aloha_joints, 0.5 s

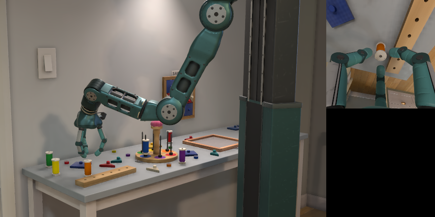R joints 24 19 92 -30 -84 -134, 466 -232 90, 0 0 -100, -27 96 0, 38, tips 0 -27 153, 24 14 152, -24 14 152. Torso joints 696. Base. Camera 650 1326 481, -28 -95 -15, -96 28 1
[0.418, 0.334, 1.602, -0.523, -1.459, -2.339, 0.26, 0.000, -0.027, 0.153, 0.024, 0.014, 0.152, -0.024, 0.014, 0.152, 0.696, 0.000, 0.000, 0.000]

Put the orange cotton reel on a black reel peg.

[0.405, 0.336, 1.571, -0.522, -1.432, -2.322, 0.26, 0.000, -0.028, 0.153, 0.024, 0.014, 0.152, -0.024, 0.013, 0.152, 0.696, 0.000, 0.000, 0.000]
